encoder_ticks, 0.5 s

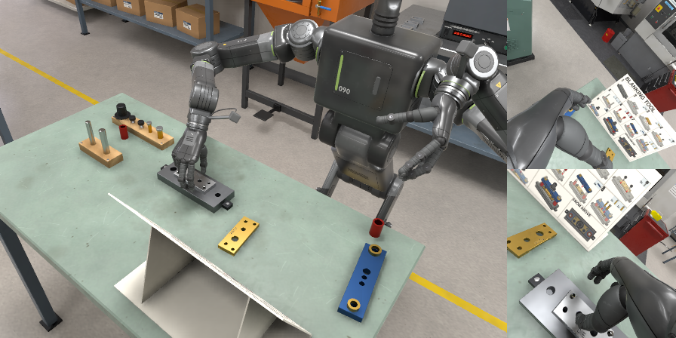R joints 51 61 -55 112 56 -62 34, 480 -254 74, -1 6 -100, 97 25 0, 62, tips 15 8 124, 24 85 126, 6 85 126, -10 41 62, -21 39 57. L joints 69 59 -25 138 69 -103 144, 405 215 370, 57 -68 -47, -55 -73 40, 96, tips 15 12 123, 21 -106 124, 4 -106 125, -13 -107 122, -28 -104 102. Torso joints 344. Base. Camera 1087 369 816, -63 -45 -63, -61 79 5
2629,2744,1422,3319,2685,1341,2440,62,15,8,124,24,85,126,6,85,126,-10,41,62,-21,39,57,2834,2717,1766,3620,2829,872,3690,96,15,12,123,21,-106,124,4,-106,125,-13,-107,122,-28,-104,102,344,0,0,2048

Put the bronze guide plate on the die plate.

2689,2632,1396,3185,2820,1370,2134,62,15,8,124,24,85,126,6,85,126,-10,40,65,-21,39,59,2834,2717,1766,3619,2830,872,3690,96,15,12,123,21,-106,124,4,-106,125,-13,-107,122,-28,-104,102,344,0,0,2048
